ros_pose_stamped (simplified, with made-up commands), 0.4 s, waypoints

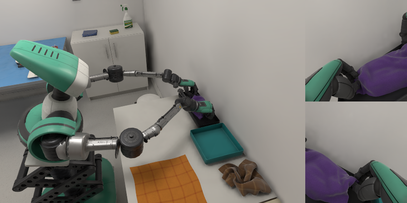R 839 -67 46, 31 13 -94, 95 -4 31, 0, tips 17 48 120, 20 60 126, 4 53 123, -13 51 122, -27 53 110. L 837 119 42, 29 -15 -94, -95 3 -30, 0, tips 17 -48 121, 21 -60 127, 4 -54 125, -13 -50 122, -28 -53 109. Base. Camera 391 -791 802, 15 77 -63, 97 -24 -5
right_pose: {position: {x: 0.8385, y: -0.0666, z: 0.0460}, orientation: {x: 0.704, y: 0.689, z: 0.156, w: 0.064}}
right_gripper: {position: 0.0000}
right_thumb: {thumb_x: 0.0166, thumb_y: 0.0475, thumb_z: 0.1203}
right_index: {index_x: 0.0204, index_y: 0.0601, index_z: 0.1259}
right_middle: {middle_x: 0.0040, middle_y: 0.0529, middle_z: 0.1233}
right_ring: {ring_x: -0.0125, ring_y: 0.0513, ring_z: 0.1219}
right_little: {little_x: -0.0273, little_y: 0.0535, little_z: 0.1095}
left_pose: {position: {x: 0.8374, y: 0.1188, z: 0.0415}, orientation: {x: -0.677, y: 0.717, z: -0.158, w: 0.056}}
left_gripper: {position: 0.0000}
left_thumb: {thumb_x: 0.0165, thumb_y: -0.0476, thumb_z: 0.1207}
left_index: {index_x: 0.0213, index_y: -0.0605, index_z: 0.1266}
left_middle: {middle_x: 0.0044, middle_y: -0.0545, middle_z: 0.1246}
left_ring: {ring_x: -0.0126, ring_y: -0.0502, ring_z: 0.1218}
left_little: {little_x: -0.0281, little_y: -0.0529, little_z: 0.1089}
base: {forward: 0.0000, left: 0.0000, turn_left: 0.000}

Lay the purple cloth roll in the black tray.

right_pose: {position: {x: 0.8364, y: -0.0679, z: 0.0406}, orientation: {x: 0.707, y: 0.688, z: 0.151, w: 0.059}}
right_gripper: {position: 0.0005}
right_thumb: {thumb_x: 0.0179, thumb_y: 0.0624, thumb_z: 0.1130}
right_index: {index_x: 0.0198, index_y: 0.0421, index_z: 0.1189}
right_middle: {middle_x: 0.0043, middle_y: 0.0492, middle_z: 0.1215}
right_ring: {ring_x: -0.0126, ring_y: 0.0522, ring_z: 0.1219}
right_little: {little_x: -0.0274, little_y: 0.0542, little_z: 0.1095}
left_pose: {position: {x: 0.8353, y: 0.1195, z: 0.0369}, orientation: {x: -0.679, y: 0.717, z: -0.152, w: 0.050}}
left_thumb: {thumb_x: 0.0182, thumb_y: -0.0642, thumb_z: 0.1125}
left_index: {index_x: 0.0199, index_y: -0.0405, index_z: 0.1185}
left_middle: {middle_x: 0.0042, middle_y: -0.0493, middle_z: 0.1222}
left_little: {little_x: -0.0280, little_y: -0.0529, little_z: 0.1090}
base: {forward: -0.0005, left: -0.0004, turn_left: 0.000}
